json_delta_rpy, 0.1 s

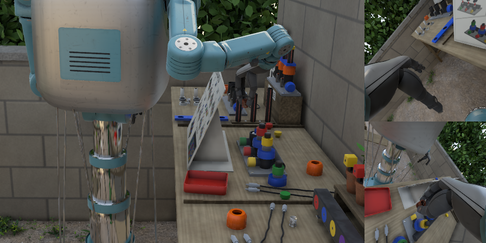R -38 -443 267, 0 0 -100, 77 64 0, 10, tips 15 32 124, 21 60 126, 4 54 125. L 282 -35 94, 0 0 -100, -100 0 0, 96, tips 15 12 123, 21 -106 124, 4 -106 125. Base. Camera -1522 -420 670, 95 11 -31, 12 -99 2

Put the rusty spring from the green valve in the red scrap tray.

{"right": {"position": {"x": -15.0, "y": 13.2, "z": -13.7}, "rotation": {"roll": 0.0, "pitch": 0.2, "yaw": 1.0}, "grip": 0.00}}
